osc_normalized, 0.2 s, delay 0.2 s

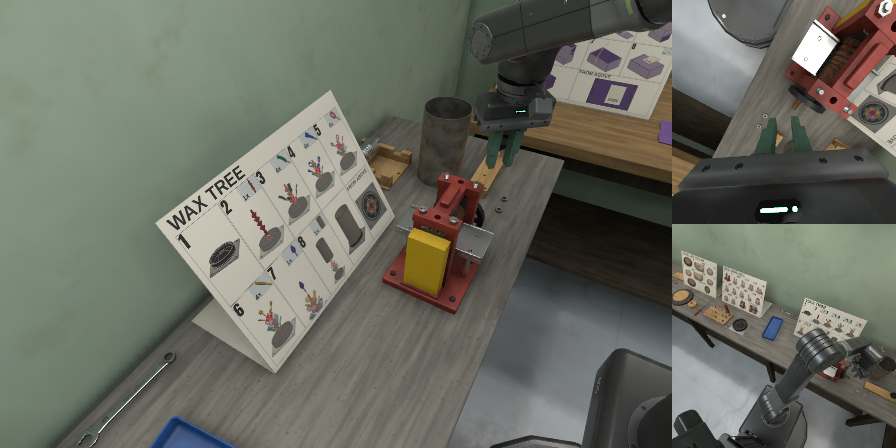R 427 -299 189, 0 0 -100, 79 61 0, 20. Camera 326 355 626, 42 -59 -69, -84 -54 -5

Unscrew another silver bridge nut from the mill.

[0.025, 0.284, 0.040, 0.008, 0.003, -0.494, 0.63]
